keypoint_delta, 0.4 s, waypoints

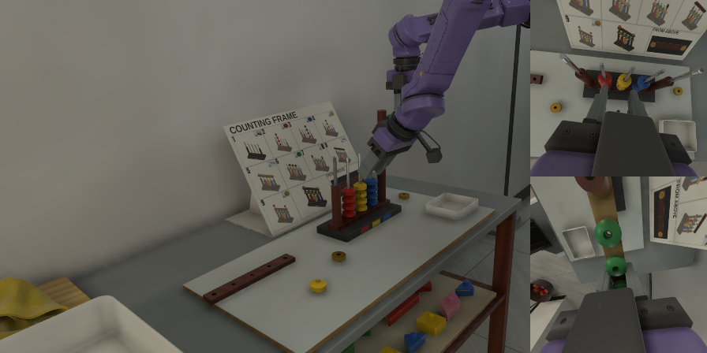R 355 227 1183, -1 100 0, -68 -1 73, 27. L 219 305 995, -39 79 48, 78 2 62, 38. Base. Camera 466, -2 29 96, 100 8 0

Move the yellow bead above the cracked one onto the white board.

R528500526484500520520500481 L513502520485495501491496494 B500500500
